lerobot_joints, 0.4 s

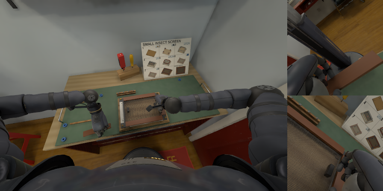R joints 71 42 -105 127 23 -74 89, 425 -94 892, -1 0 -100, 98 19 -1, 21, tips 17 21 106, 17 72 107, 6 43 74, -10 40 66, -21 40 59. L joints 72 60 -106 115 104 -78 -114, 290 249 865, 1 0 -100, 96 29 1, 14, tips 17 -26 107, 17 -66 108, 6 -43 65, -10 -41 58, -21 -40 52. Torso joints 755. Base. Head 0 55. Camera 122 0 1456, 57 0 -82, 0 -100 0
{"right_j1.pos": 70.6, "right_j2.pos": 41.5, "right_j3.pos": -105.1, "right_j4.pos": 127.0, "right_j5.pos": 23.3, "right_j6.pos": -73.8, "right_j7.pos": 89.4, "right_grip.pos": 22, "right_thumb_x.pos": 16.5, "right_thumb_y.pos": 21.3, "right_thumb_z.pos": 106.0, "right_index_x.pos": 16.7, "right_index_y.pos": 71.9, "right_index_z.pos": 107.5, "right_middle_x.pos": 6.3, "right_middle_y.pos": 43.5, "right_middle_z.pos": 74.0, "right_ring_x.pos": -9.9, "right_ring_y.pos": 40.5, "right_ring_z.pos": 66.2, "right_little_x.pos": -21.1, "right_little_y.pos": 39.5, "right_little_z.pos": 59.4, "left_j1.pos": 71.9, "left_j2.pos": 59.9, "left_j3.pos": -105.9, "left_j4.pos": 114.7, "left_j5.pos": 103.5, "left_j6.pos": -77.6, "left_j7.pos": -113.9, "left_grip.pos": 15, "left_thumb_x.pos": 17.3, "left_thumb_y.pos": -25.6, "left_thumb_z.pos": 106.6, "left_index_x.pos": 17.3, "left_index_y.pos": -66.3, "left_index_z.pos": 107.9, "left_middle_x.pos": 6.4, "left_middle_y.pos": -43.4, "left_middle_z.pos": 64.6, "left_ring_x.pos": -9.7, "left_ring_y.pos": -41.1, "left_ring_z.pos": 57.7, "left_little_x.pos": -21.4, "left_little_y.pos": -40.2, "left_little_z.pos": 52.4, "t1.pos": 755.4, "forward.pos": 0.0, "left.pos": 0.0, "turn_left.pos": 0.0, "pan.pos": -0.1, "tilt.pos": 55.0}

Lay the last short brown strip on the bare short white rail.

{"right_j1.pos": 75.3, "right_j2.pos": 48.5, "right_j3.pos": -104.7, "right_j4.pos": 115.1, "right_j5.pos": 31.4, "right_j6.pos": -57.6, "right_j7.pos": 77.3, "right_grip.pos": 22, "right_thumb_x.pos": 16.5, "right_thumb_y.pos": 21.4, "right_thumb_z.pos": 106.0, "right_index_x.pos": 16.6, "right_index_y.pos": 71.9, "right_index_z.pos": 107.4, "right_middle_x.pos": 6.3, "right_middle_y.pos": 43.3, "right_middle_z.pos": 73.3, "right_ring_x.pos": -9.9, "right_ring_y.pos": 40.6, "right_ring_z.pos": 66.3, "right_little_x.pos": -20.9, "right_little_y.pos": 39.5, "right_little_z.pos": 59.5, "left_j1.pos": 73.4, "left_j2.pos": 62.2, "left_j3.pos": -102.3, "left_j4.pos": 114.6, "left_j5.pos": 108.9, "left_j6.pos": -72.9, "left_j7.pos": -102.5, "left_grip.pos": 0, "left_thumb_x.pos": 16.9, "left_thumb_y.pos": -29.6, "left_thumb_z.pos": 104.6, "left_index_x.pos": 18.3, "left_index_y.pos": -58.3, "left_index_z.pos": 104.9, "left_middle_x.pos": 6.4, "left_middle_y.pos": -44.4, "left_middle_z.pos": 63.2, "left_ring_x.pos": -9.8, "left_ring_y.pos": -41.3, "left_ring_z.pos": 57.3, "left_little_x.pos": -21.2, "left_little_y.pos": -40.6, "left_little_z.pos": 51.9, "t1.pos": 755.1, "forward.pos": 0.0, "left.pos": 0.0, "turn_left.pos": 0.0, "pan.pos": -0.1, "tilt.pos": 55.0}
